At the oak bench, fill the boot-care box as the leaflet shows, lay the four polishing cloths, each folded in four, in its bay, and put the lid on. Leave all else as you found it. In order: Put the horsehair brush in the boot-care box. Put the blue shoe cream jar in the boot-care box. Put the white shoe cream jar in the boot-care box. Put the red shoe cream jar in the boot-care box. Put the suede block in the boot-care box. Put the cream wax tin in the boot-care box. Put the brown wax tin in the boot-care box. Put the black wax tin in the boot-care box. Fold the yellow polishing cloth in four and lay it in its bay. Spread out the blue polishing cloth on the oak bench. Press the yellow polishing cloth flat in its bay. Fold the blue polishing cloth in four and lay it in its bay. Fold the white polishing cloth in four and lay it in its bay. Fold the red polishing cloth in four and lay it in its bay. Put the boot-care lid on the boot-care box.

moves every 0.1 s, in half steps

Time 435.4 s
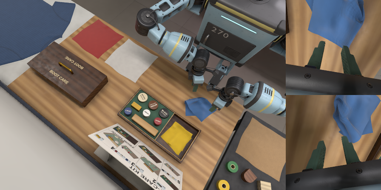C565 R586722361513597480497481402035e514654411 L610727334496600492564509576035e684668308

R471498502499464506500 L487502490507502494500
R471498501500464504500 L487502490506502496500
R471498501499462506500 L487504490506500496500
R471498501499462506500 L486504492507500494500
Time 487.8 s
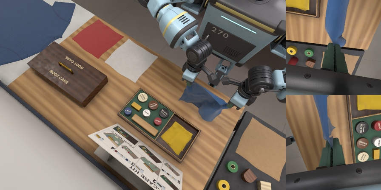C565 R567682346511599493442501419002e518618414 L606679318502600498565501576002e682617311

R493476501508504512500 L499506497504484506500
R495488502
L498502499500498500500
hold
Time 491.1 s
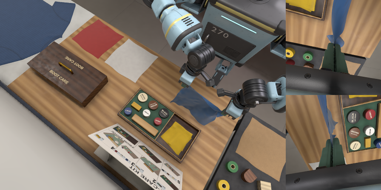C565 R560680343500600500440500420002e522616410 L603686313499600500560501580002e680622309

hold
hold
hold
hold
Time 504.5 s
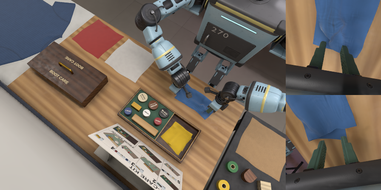C565 R568732364521596520429529436032e515646409 L610733335497600497574505567031e672641307

R492462492491500511500 L501462503506500496500e505474502
R494468493492500508500 L501468503506500496500
R495478496494500504500 L502478501504500495503
R497490497497500503500 L500490500
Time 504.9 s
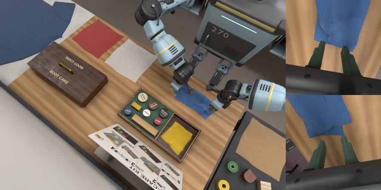C565 R566726363516598514428521434032e515639410 L610727335500600500574500567034e673637307

hold
R500500500 L500500500
hold
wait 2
R501504503499502502500 L498504495
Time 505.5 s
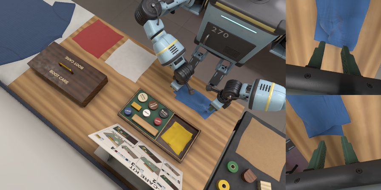C565 R566726363515598514427521434032e515639410 L610727335500600500574500567034e673637307

R501508503496502505500 L494510489500502500497
R502512505492504508500 L491516485
R501516507492506509500e504488495 L490518483500502500500
R501516507492504509500e508488492 L490518483
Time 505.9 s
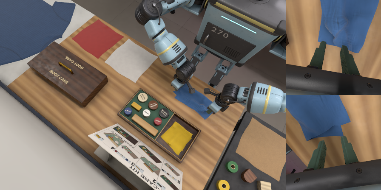C565 R567728364510599509424514436032e516638409 L609730332500600500575500566031e672639307

R501516507492504509500 L491518481498504499500
R501514507492506509500 L491518481
R501516507493506510500 L490520483500504500497
R500516504494504508500 L490520483
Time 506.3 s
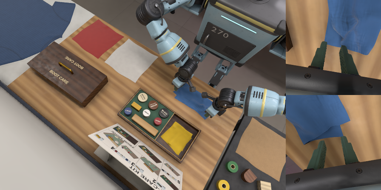C565 R567732365503600503421504438032e517636408 L606734328500600500577500564028e671642307

R502520505493502506500 L493522486
R500524504497502503500 L496524494
R501526503 L498524499
R500528500 L504526502
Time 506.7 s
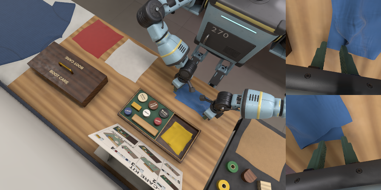C565 R567738366500600501420500440032e518639407 L605740326500600500577500564028e669645307

R500526500e506512492 L505522502
R500518500 L507514505
R500508500 L509504508
R500504500
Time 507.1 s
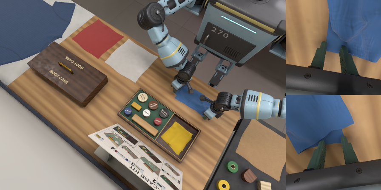C565 R567741366500600501420500440032e519641405 L607742328500600500577500564028e670647307

hold
L500502500
Le496494500
hold
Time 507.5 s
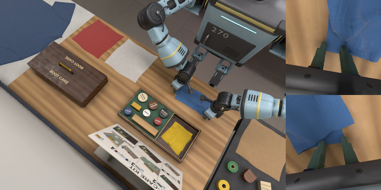C565 R567741366500600501420500440032e519641405 L607743328500600500577500564028e669646307

L500500500500502500500
L500500500
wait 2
R500502500 L500502500
R500506500 L500504500
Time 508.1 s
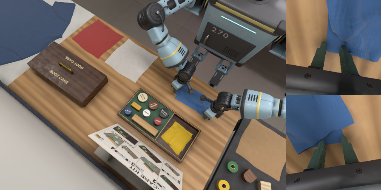C565 R567741366500600501420500440032e519641405 L607743328500600500577500563028e669646307

R500508500 L500506500
R500506500
R500506500
hold
hold
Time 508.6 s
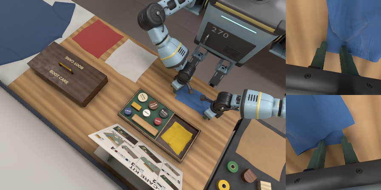C565 R567742366500600500420500440032e519642405 L607743328500600500577500563028e669646307

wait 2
R500506500500500500500
L502506501503500497500
R500506500500500500500
L502504501501500498500
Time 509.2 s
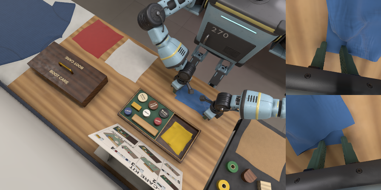C565 R567742366499600500420499439032e519642405 L607743328501600502577498563028e669647307

R500504500
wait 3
L502506501
R500506500
R500506500500500500496 L502506501501500498497
hold
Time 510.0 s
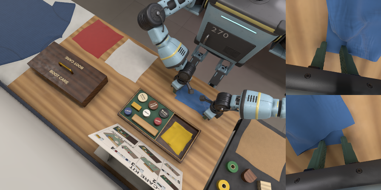C565 R567742366499600500420499439031e519642405 L607743328501600501577498563028e669647307

hold
hold
hold
hold
R498504499500500500496 L502506501500500500496
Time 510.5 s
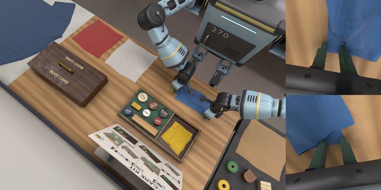C565 R567742366499600500421499439028e519642405 L607743328502600501577498563025e669647307

hold
R500506500
hold
R499506502500500500495 L500506500501500498496
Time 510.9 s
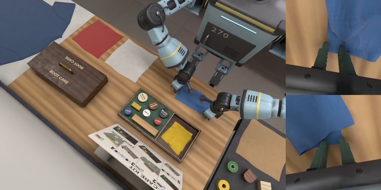C565 R567742366499600500421499439024e519642405 L607743328501600501577498563021e669647307

hold
hold
hold
R498506499502500501496 L502506501500500500496
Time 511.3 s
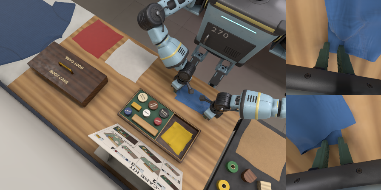C565 R567742366499600500421499439016e519642405 L607743328502600502577498563014e668647307

hold
hold
R499506502
R499506502500502500495 L502506501500500500496
hold
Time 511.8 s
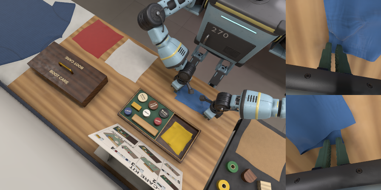C565 R567742366499600500420499439012e519642405 L607743328501600502577498563009e669647307

hold
L501506498
R499506502500500500497 L501506498501500498497
R499506502500500500497
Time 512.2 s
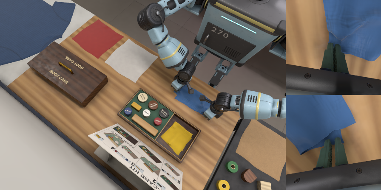C565 R567742366499600499420499440008e519642405 L607743328502600502577498563003e669647307

R500506500502500501497 L500508500500500500505
hold
L502506501500500500495
hold
